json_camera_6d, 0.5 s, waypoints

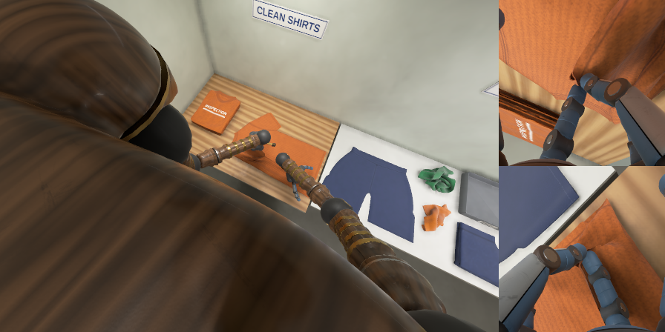R 368 116 1099, 63 54 56, -63 -7 78, 0, tips 0 -5 179, 115 0 177, 2 11 181, -120 0 176. L 24 -159 1169, -18 -2 98, 53 84 11, 0, tips 0 11 182, 115 0 177, -1 -6 182, -115 0 177. Base. Head 38 70. Camera 1936, 0 -33 -94
{"right": {"position": [0.368, 0.116, 1.099], "rotation": [-0.458, 0.839, -0.294, -0.626, -0.070, 0.777], "gripper": 0.000, "thumb": [0.000, -0.005, 0.179], "index": [0.115, 0.000, 0.177], "middle": [0.002, 0.011, 0.181], "ring": [-0.120, 0.000, 0.176]}, "left": {"position": [0.024, -0.159, 1.169], "rotation": [0.829, -0.540, 0.143, 0.529, 0.841, 0.113], "gripper": 0.000, "thumb": [0.000, 0.011, 0.182], "index": [0.115, 0.000, 0.177], "middle": [-0.001, -0.006, 0.182], "ring": [-0.115, 0.000, 0.177]}, "base": [0.000, 0.000, 0.000], "head": [0.656, 1.227]}

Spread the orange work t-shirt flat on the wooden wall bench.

{"right": {"position": [0.365, 0.116, 1.099], "rotation": [-0.458, 0.839, -0.294, -0.625, -0.069, 0.777], "gripper": 0.000, "thumb": [0.000, 0.020, 0.161], "index": [0.115, 0.000, 0.177], "middle": [0.000, -0.029, 0.151], "ring": [-0.120, 0.000, 0.176]}, "left": {"position": [0.024, -0.154, 1.159], "rotation": [0.823, -0.547, 0.151, 0.549, 0.835, 0.032], "gripper": 0.000, "thumb": [0.000, -0.020, 0.161], "index": [0.116, 0.000, 0.176], "middle": [0.000, 0.036, 0.152], "ring": [-0.115, 0.000, 0.178]}, "base": [0.000, 0.000, 0.000], "head": [0.655, 1.227]}
